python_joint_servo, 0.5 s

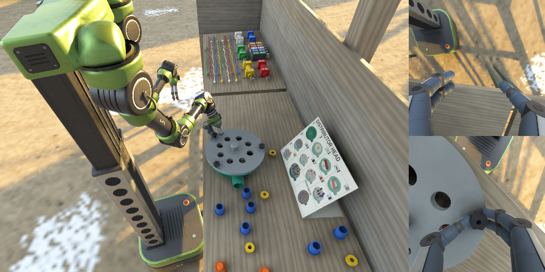R joints -54 22 63 -37 -99 -69, 420 137 940, 0 1 -100, -54 84 1, 21, tips 0 -18 143, 12 19 145, -12 21 146. L joints 50 -18 124 -18 -71 -153, 264 490 1037, 0 0 -100, 22 98 0, 79, tips 0 49 145, 12 -47 147, -12 -48 147. Torso joints 827. Base. Camera 178 -750 1888, 14 68 -72, 96 -27 -7
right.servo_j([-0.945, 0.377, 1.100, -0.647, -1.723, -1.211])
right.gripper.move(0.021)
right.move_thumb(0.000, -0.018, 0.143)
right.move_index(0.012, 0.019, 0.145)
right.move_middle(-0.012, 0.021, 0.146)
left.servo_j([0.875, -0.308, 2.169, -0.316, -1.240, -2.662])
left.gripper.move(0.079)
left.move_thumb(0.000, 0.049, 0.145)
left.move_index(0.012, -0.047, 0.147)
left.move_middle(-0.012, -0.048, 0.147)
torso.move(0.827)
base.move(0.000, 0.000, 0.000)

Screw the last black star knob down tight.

right.servo_j([-0.946, 0.377, 1.108, -0.648, -1.737, -1.205])
right.gripper.move(0.037)
right.move_thumb(0.000, -0.029, 0.144)
right.move_index(0.012, 0.030, 0.146)
right.move_middle(-0.012, 0.031, 0.146)
left.gripper.move(0.080)
left.move_index(0.012, -0.048, 0.147)
